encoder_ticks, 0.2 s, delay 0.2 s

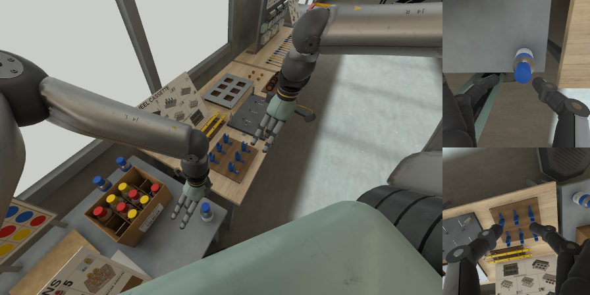R joints 134 60 -129 121 -80 18 25, 443 -339 375, 0 0 -100, -50 87 0, 37, tips 0 -28 145, 23 102 129, 0 26 147, -23 100 132. L joints 105 -5 -122 110 -57 8 -37, 360 -25 199, -6 8 -100, 53 -84 -10, 46, tips 0 32 145, 23 -101 131, 0 -31 147, -23 -102 129. Torso joints 866. Base. Camera 126 -28 805, 57 -20 -79, -34 -94 0
3572,2729,577,3421,1142,2248,2334,37,0,-28,145,23,102,129,0,26,147,-23,100,132,3242,1996,655,3299,1401,2138,1628,46,0,32,145,23,-101,131,0,-31,147,-23,-102,129,866,0,0,2048

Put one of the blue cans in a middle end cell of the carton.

3572,2728,578,3421,1143,2249,2334,37,0,-28,145,23,103,129,0,26,146,-23,103,128,3244,1967,660,3291,1405,2141,1576,47,0,33,145,23,-103,129,0,-31,147,-23,-102,129,866,0,0,2048
